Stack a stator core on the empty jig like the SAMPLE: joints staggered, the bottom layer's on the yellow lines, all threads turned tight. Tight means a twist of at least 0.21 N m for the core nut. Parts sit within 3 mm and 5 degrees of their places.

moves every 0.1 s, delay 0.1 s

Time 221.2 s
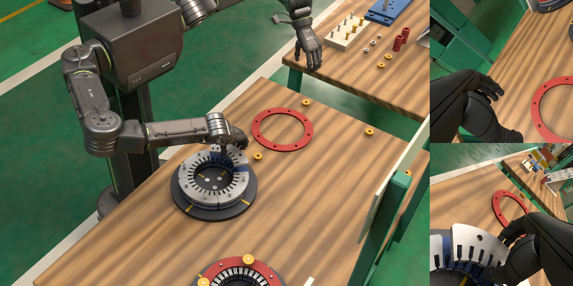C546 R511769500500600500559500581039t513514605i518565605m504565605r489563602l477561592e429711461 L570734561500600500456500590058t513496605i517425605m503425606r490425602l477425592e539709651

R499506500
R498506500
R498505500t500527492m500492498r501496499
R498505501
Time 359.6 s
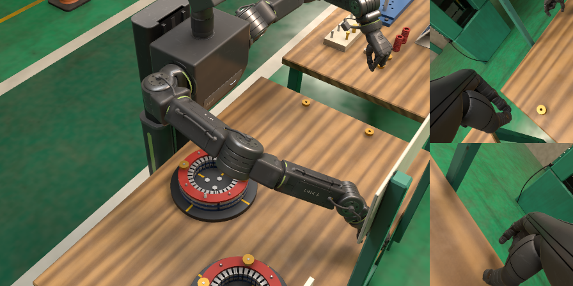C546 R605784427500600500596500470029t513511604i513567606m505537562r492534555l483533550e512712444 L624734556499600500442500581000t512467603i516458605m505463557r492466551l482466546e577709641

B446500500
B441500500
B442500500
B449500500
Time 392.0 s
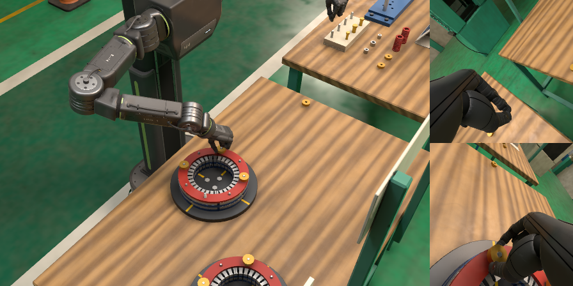C546 R504773507500600500593500536012t510523604i514557605m505537553r491535547l482535542e411713502 L604734628500600500442500581000t512467603i516458605m505463557r492466551l482466546e559708712

R499499499500505500500 Li500499500
R499500499500505500500
R499499499500505499500
R499499499500506499500
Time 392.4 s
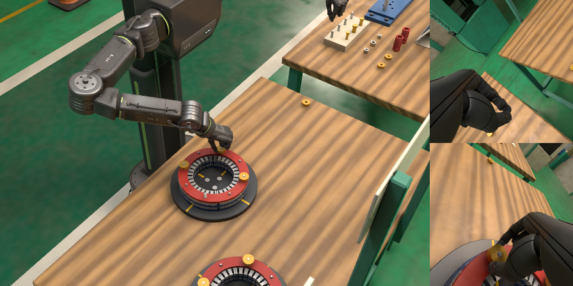C546 R504773507500600500595500531012t511522604i514557605m505537553r491536547l482535542e411713502 L604734628500600500442500581000t512467603i516458605m505463557r492466551l482466546e559708712

R499499499500506500500
R500500499500506500500
R500500499500505500500t513531486
R499500500500500500500t506528487
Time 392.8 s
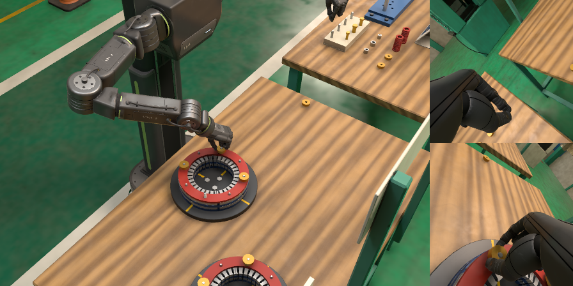C546 R504773507500600500596500526010t516524604i514556605m505537553r491536547l482535542e410713502 L604734628500600500442500581000t512467603i516458605m505463557r492466551l482466546e558709712

Rt500526488
Rt491513494i505471486
Rt493503501 Li500499500
Ri505474487
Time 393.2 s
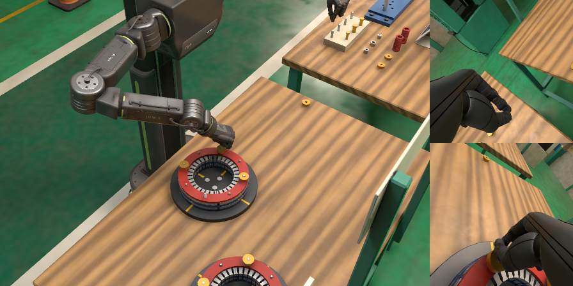C546 R505774508500600501596500527000t522550593i514549604m505537553r491536547l482535542e411713502 L605734628500600500442500581000t512467603i516458605m505463557r492466551l482466546e558708712

R494499497t495502500
Rm500501499
Rt495499500i505474487r500501499
Rt494492504i503482492m500501498r500501498l500501499
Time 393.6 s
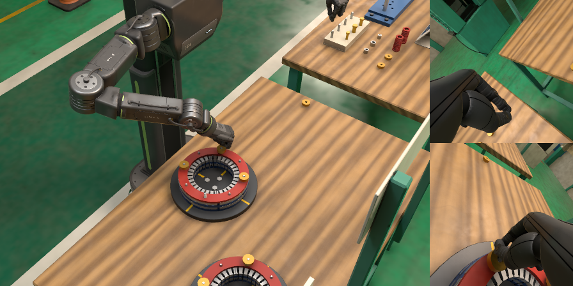C546 R505773508500600500596500527000t520550595i513551605m505538553r491536547l482535542e410713502 L605734628500600500442500581000t512467603i516458605m505463557r492466551l482466546e558709712

Rt493485507i501490497m500501498
R494498497t493480509i501498500
R495494497t494489506i502486495m500499502r500499502l501499502
R495491497t496500501i505474488m500499503
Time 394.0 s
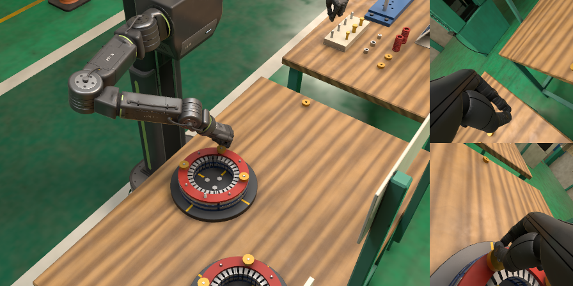C546 R505773508500600500596500527000t518546596i513554606m505539551r491537545l481536541e410713502 L604734628500600499442500581000t512467603i516458605m505463557r492466551l482466546e558709712

R497490497t499509495i506468483
R496490497i506471485
R496492497i505472484
Rt500514492i505474485r500500499 Li500500499
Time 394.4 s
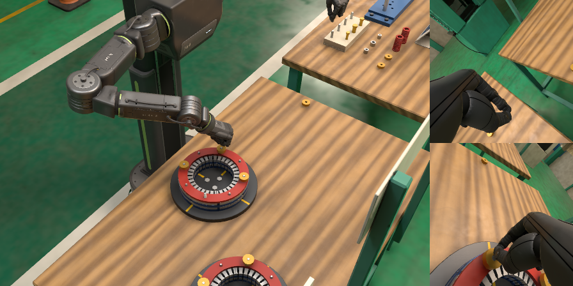C546 R504770507500600500596500526000t516543599i514547604m505538553r492536548l482535543e409713503 L604734628500600500442500581000t512467603i516458605m505463557r492466551l482466546e558709712

Rt497489506i500503502m500499509r500498508l500498507
Rt497491506i500500502
Rt497493505i500498501 Li500499500
Rt498500502i500495500
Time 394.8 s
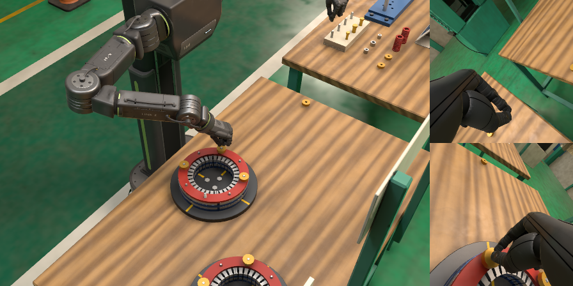C546 R504769506500600500596500526000t514537603i514548606m505537560r492534554l482533549e409713503 L604734628500600500442500581000t512467603i516459605m505463557r492466551l482466546e558709712

Rt500504499i501493498
Rt501511496i502489496m500500499r500500499l501500499
R499500500t501502498i501497498
R499501499499499499500t500487500i499512500m500499500r500500499
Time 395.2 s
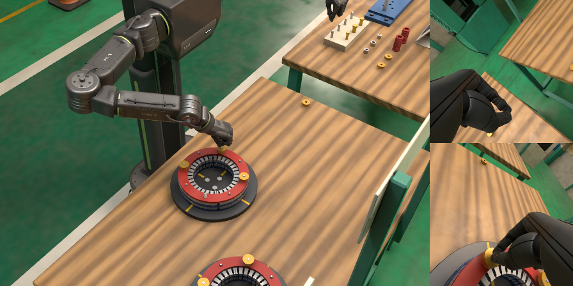C546 R504769507500600500596500526000t513536604i515544605m505537562r492534555l482533550e409713503 L604734628500600500442500581000t512467603i516459605m505463557r492466551l482466546e558709712

Rt500478500i498521500m500500501r500500501l500500501
R499501499t500479500i498521500l500500501
R499500500500500500500
Rt500494500
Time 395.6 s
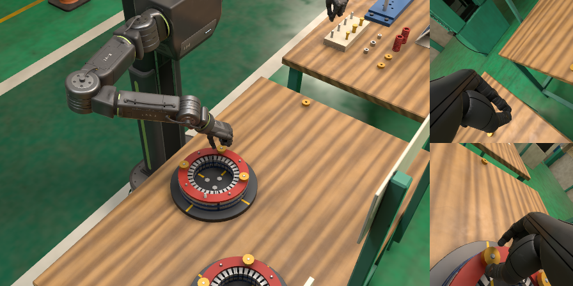C546 R504769506501600500596500527019t513518605i513562605m505537562r492534555l482533550e409713503 L604734628500600500442500581000t512467603i516459605m505463557r492466551l482466546e558709712

Ri500501500
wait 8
R500500501
hold
hold
hold
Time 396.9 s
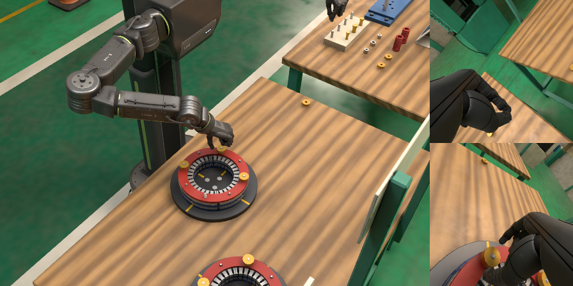C546 R504770506500600500596500527028t513512604i513567605m505537562r492534556l482533550e409713503 L604734628500600500442500581000t512467603i516458605m505463557r492466551l482466546e558709712

R499501500
R499503500
R499507500
R499510500
R499510500
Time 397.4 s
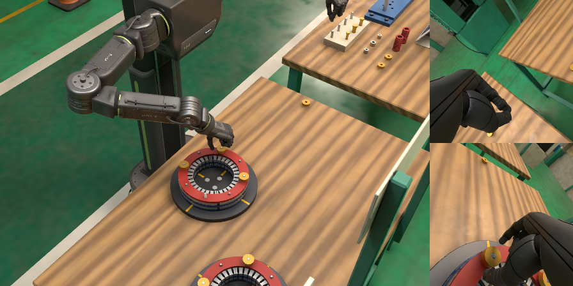C546 R504770506500600500596500527028t513512604i513567605m505537562r492534556l482533550e409713502 L604734628500600500442500581000t512467603i516458605m505463557r492466551l482466546e558709712

R499508500
hold
hold
hold
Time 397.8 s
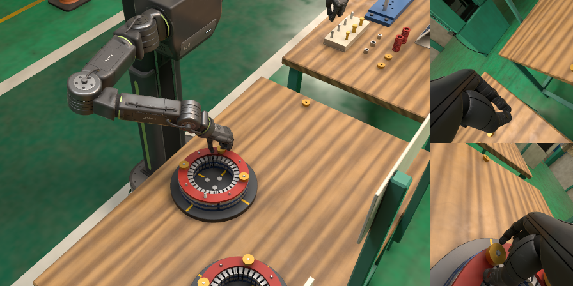C546 R504774506500600500596500527028t513512604i513567605m505537562r492534556l482533550e410714502 L604734628500600500442500581000t512467603i516458605m505463557r492466551l482466546e558709712

hold
R500499501500502500500t500506500i500495500
R500499501500504500500
R500499502500506500500t500505500i500495500
R500499501500507500500t500504500i500495500 Li500500499
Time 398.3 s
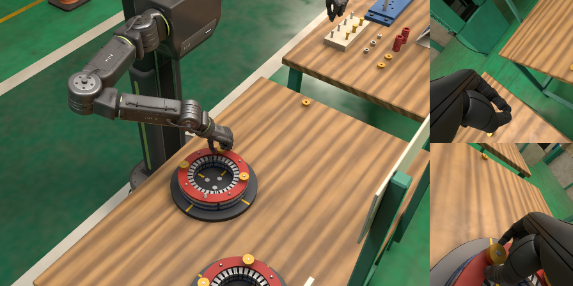C546 R504774506500600500597500525021t513516605i513563605m505537562r492534556l482533550e410714502 L604734628500600500442500581000t512467603i516458605m505463557r492466551l482466546e558709712

R500499501500506500500t500504500 Li500500499
Rt500504500i500495500
R499500501500502500500t500502500i500501500 Li500499500
Rt501511497i502489497m500500499r500500499l500500499
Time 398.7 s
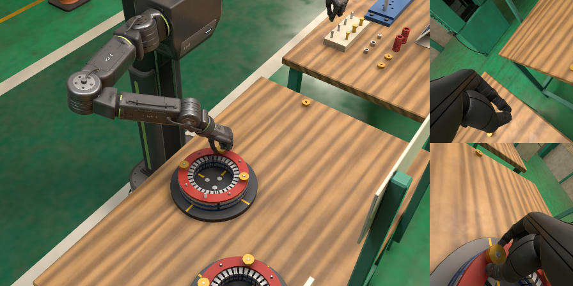C546 R504774506500600500598500519016t513519605i513559605m505537562r492534556l482533550e409714502 L604734628500600500442500581000t512467603i516459605m505463557r492466551l482466546e558709712

Rt502523492i503477492m500500497r500500497l500500498
Rt503531487i505469487
Rt502522492i504477492m500500497r500500498l501500498
Rm500500497r500500498l501501498
R499499501500503500500t501524491i504475490r500500498
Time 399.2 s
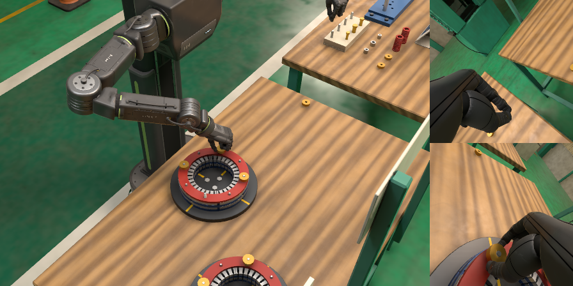C546 R504774506500600500598500518013t514522604i514558605m506537559r492534553l482533548e409714503 L604734628500600500442500581000t512467603i516459605m505463557r492466551l482466546e558709712

R499499500500509500500t501523492i502476491m500500497r500500498l500500498 Li500499500
R500499500500513500500t501514496i499486495r500500498l500500498
R500499500500514499500i498487496m500500498r500500498
R500499499500513499500t504517495i500483495m500500498r500500498l500500498
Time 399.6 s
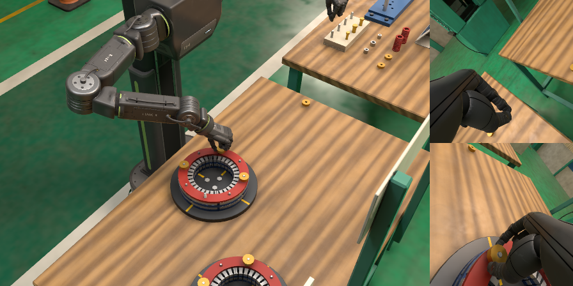C546 R504774507500600500600500509013t512522604i515556605m506537555r492534550l482534545e409714503 L604734628500600500442500581000t512467603i516459605m505463557r492466551l482466546e558709712

R499499498500511499500t504521493i501481493m500500498r500501498
R499499498500511500500t505524491i502478491m500501498l500501499
R499499497500511500500t506527490i503476490l500501499
R499499497500511500500t507529488i503473488r500501499
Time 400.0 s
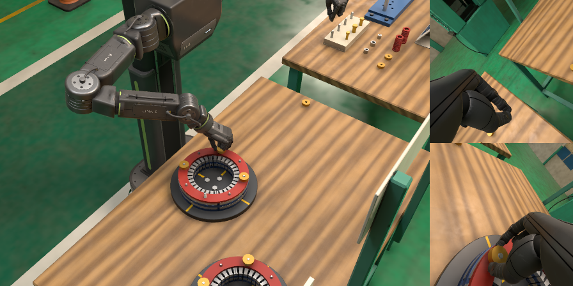C546 R504774507500600501600500497012t511522604i514556605m506538553r492535548l482534544e408714503 L604734628500600500442500581000t512467603i516459605m505463557r492466551l482466546e559708712

R499500499500500500500l500501499
Rt507530487i505474488
R498500500r499501499 Li500498500
Li500498500
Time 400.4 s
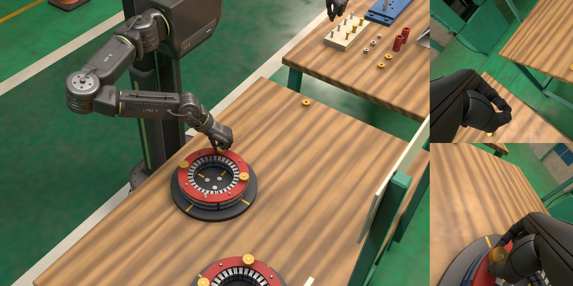C546 R504774507500600501600500495012t512522604i514555605m506538553r492535547l482535543e408714503 L604734628500600500442500581000t512467603i516458605m505463557r492466551l482466546e559708712

Li500499500
hold
Rt506525491i503476490
Rt503512497i501489497
Rt500499500i501500500
Ri501501500
Rt500499500i500501500
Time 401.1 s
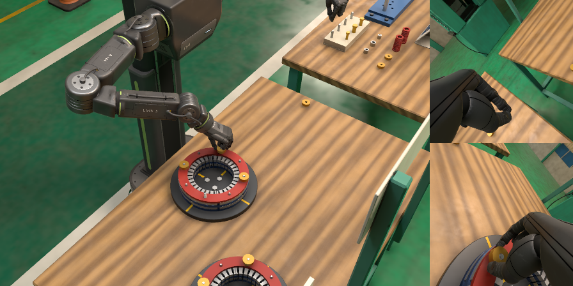C546 R504774508500600501600500496013t512522604i514556605m506538553r491536547l482535543e408714503 L604734628500600500442500581000t512467603i516458605m505463557r492466551l482466546e559708712

Rt500499500i500501500
Rt500497500i500503500
Rt500490500i499509500m500499504r500499503l500499503
Rt500492500i498511500m500498506
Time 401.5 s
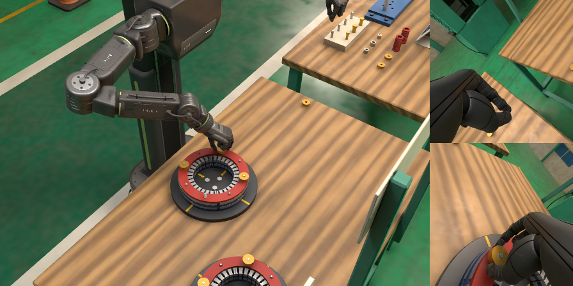C546 R504774507500600501600500496018t512518604i515560605m506538553r491536547l481535543e408714503 L604734628500600500442500581000t512467603i516458605m505463557r492466551l482466546e559709712

Ri499505500m500499506r500498505l501498505
Rt501499500m500500505r500499503l500499502
Ri500499500m500500504l500500501
R499500501500499500500r500500502l500500501
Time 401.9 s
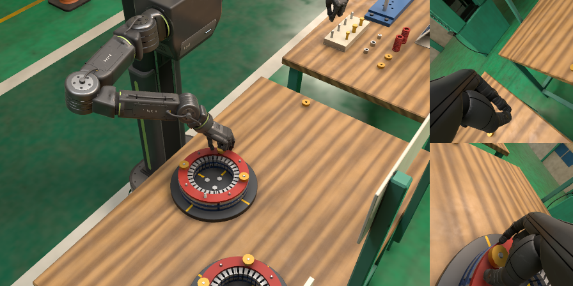C546 R504774507500600501600500496028t512512604i513567605m506536560r491534552l481533547e408714503 L604734628500600500442500581000t512467603i516458605m505463557r492466551l482466546e558709712

R499500501500485500500
R499500501500465500500l501500501
R499499500500447499500r500500502l501500501 Li500499500
R500499500500438499500l500500501
